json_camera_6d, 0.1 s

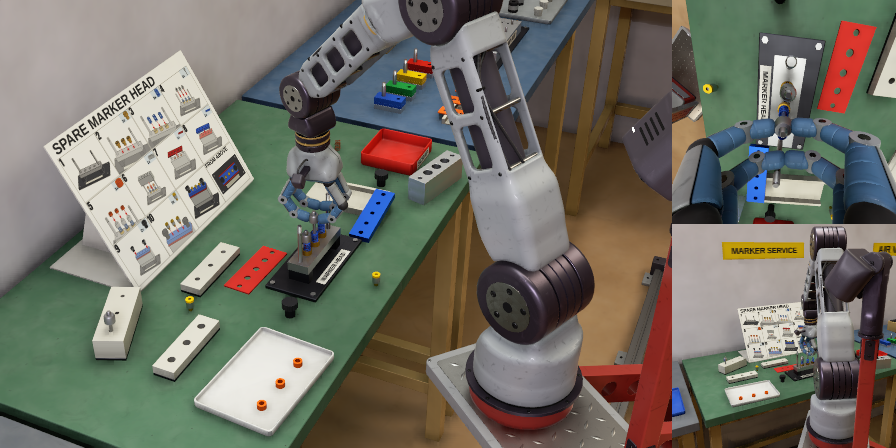R -33 -13 1774, 4 82 57, -96 -14 26, 12, tips 18 -15 130, 18 14 130, -18 7 128, -18 -6 128. Base. Camera 1078, 0 -83 -56
{"arm": {"position": [-0.033, -0.013, 1.774], "rotation": [-0.291, 0.554, -0.780, -0.956, -0.136, 0.261], "gripper": 0.012, "thumb": [0.018, -0.015, 0.130], "index": [0.018, 0.014, 0.130], "middle": [-0.018, 0.007, 0.128], "ring": [-0.018, -0.006, 0.128]}, "base": [0.000, 0.000, 0.000]}

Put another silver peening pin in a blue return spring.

{"arm": {"position": [-0.033, 0.000, 1.783], "rotation": [-0.291, 0.554, -0.780, -0.956, -0.137, 0.260], "gripper": 0.000, "thumb": [0.018, -0.010, 0.128], "index": [0.018, 0.006, 0.127], "middle": [-0.018, 0.005, 0.127], "ring": [-0.018, -0.004, 0.127]}, "base": [0.000, 0.000, 0.000]}
